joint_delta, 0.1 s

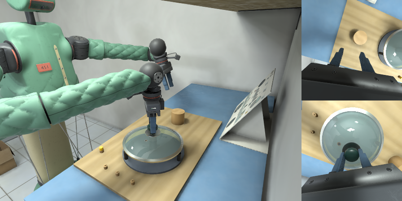R joints 81 28 -81 96 -98 96 -151, 797 -18 950, 0 0 -100, -62 78 0, 40. L joints 71 59 -64 122 -110 95 62, 717 287 1014, 32 2 -95, 7 -100 0, 50. Torso joints 642. Base. Camera 1123 -537 1325, -49 78 -39, 85 53 -3

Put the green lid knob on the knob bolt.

R499499500499499501522490 B500500500
